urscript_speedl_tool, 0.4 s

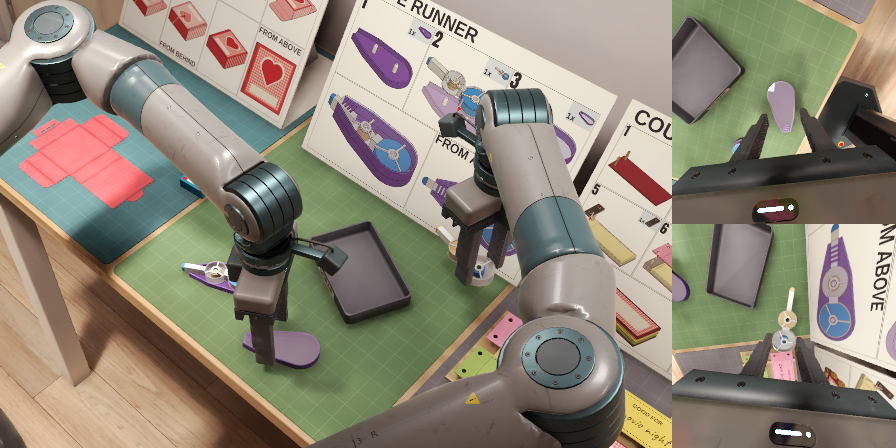R 209 913 718, 0 100 0, 84 0 54, 43. L -66 966 641, 0 100 0, -20 0 -98, 59. Base. Camera 999, 1 76 65, 100 -2 0

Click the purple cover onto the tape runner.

speedl(in_tool([0.000, 0.000, 0.000, 0.00, 0.00, 0.00]), a=5) # right
rq_move(177) # right
speedl(in_tool([0.002, 0.001, 0.028, 0.00, 0.00, 0.00]), a=5) # left
rq_move(137) # left
set_base([0.000, 0.000, 0.000])
